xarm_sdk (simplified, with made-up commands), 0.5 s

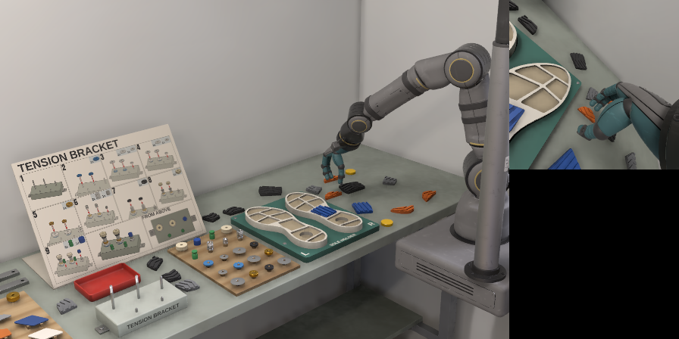R 462 108 79, -7 1 -100, 99 -14 -7, 39, tips 13 13 104, 18 65 105, 4 65 105. Base. Camera -846 1410 844, 73 -57 -37, -63 -78 -4
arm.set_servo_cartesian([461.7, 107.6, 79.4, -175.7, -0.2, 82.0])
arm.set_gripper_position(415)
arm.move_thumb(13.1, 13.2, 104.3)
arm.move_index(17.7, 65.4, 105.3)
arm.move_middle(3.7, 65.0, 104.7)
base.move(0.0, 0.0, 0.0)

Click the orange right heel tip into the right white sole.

arm.set_servo_cartesian([555.8, -12.3, 70.2, -179.6, -0.3, 71.4])
arm.set_gripper_position(414)
arm.move_thumb(13.1, 13.3, 104.2)
arm.move_index(17.7, 65.2, 105.3)
arm.move_middle(3.7, 65.8, 105.7)
